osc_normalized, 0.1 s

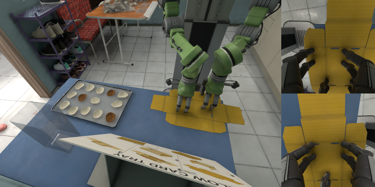R 439 -68 15, 0 0 -100, -100 1 0, 68, tips 18 -43 145, 18 41 145, -18 44 145, -18 -43 145. L 398 45 16, -3 0 -100, 100 -1 -3, 71, tips 18 43 145, 18 -44 146, -18 -44 145, -18 45 145. Base. Camera 901 -126 555, -65 -21 -73, -26 96 -5

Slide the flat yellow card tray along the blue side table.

[0.000, 0.000, 0.000, 0.000, 0.000, 0.000, -0.15, 0.000, 0.000, 0.000, 0.000, 0.007, 0.001, 0.000, -0.010, 0.000, 0.000, 0.000, 0.000, 0.000, 0.000, 0.000, 0.000, 0.000, 0.000, -0.11, 0.000, 0.000, 0.000, 0.000, 0.000, 0.000, 0.000, 0.000, 0.000, 0.000, -0.007, 0.002, 0.000, 0.000, 0.000]
